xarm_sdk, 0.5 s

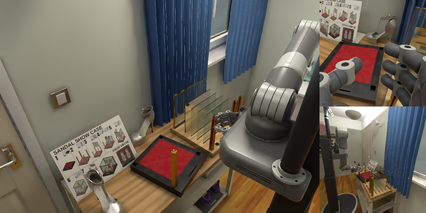R 326 -190 1000, 91 26 -32, 27 -96 -3, 32, tips 0 -29 176, 30 26 178, 0 26 178, -30 26 178. Base. Camera -90 733 1814, 54 -61 -57, -77 -64 -4
arm.set_servo_cartesian([326.5, -190.4, 1000.4, -174.8, -71.2, 10.7])
arm.set_gripper_position(179)
arm.move_thumb(0.0, -29.2, 175.8)
arm.move_index(30.3, 26.3, 177.9)
arm.move_middle(0.0, 26.1, 177.9)
arm.move_ring(-30.3, 26.3, 177.6)
base.move(0.0, 0.0, 0.0)

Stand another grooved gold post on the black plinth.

arm.set_servo_cartesian([317.2, -237.6, 998.0, -179.2, -70.8, -4.7])
arm.move_thumb(0.0, -28.8, 175.6)
arm.move_index(30.3, 26.6, 177.9)
arm.move_middle(0.0, 26.4, 177.8)
arm.move_ring(-30.3, 26.2, 177.7)
base.move(0.1, 0.0, 0.0)
